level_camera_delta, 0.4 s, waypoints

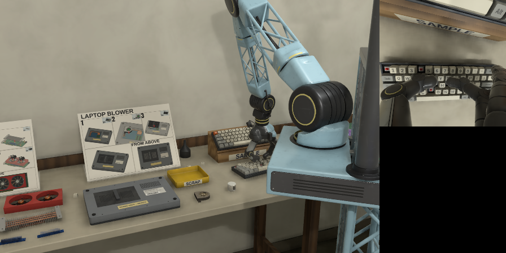R 309 702 1667, 5 99 13, 89 -10 45, 19, tips 0 -25 158, 30 114 166, 0 18 160, -30 118 163. Base. Camera 744, -1 31 95, 100 2 0

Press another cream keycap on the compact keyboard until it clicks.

R517498508502500494498t500503500i500509493m500500500r500505495 B500500500
